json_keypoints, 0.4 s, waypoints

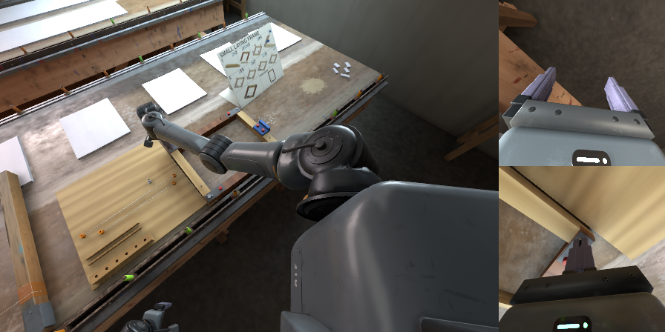R 602 -536 846, 0 0 -100, 99 11 0, 3. L 464 128 693, 0 0 -100, 0 100 0, 94. Base. Head -83 60. Camera 168 -66 1564, 6 -49 -87, -99 -12 0
{"right": {"points": [601.9, -536.2, 966.3, 590.3, -537.3, 846.4, 612.9, -534.9, 846.3]}, "left": {"points": [463.5, 128.4, 813.5, 463.5, 185.5, 693.5, 463.5, 71.5, 693.5]}, "base": [0.0, 0.0, 0.000], "head": [-1.451, 1.052]}

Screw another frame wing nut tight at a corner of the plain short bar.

{"right": {"points": [601.2, -536.3, 966.3, 573.1, -536.7, 846.4, 628.8, -535.7, 846.2]}, "left": {"points": [463.1, 128.1, 813.4, 463.1, 185.1, 693.4, 463.1, 71.1, 693.4]}, "base": [-0.1, 0.1, 0.000]}
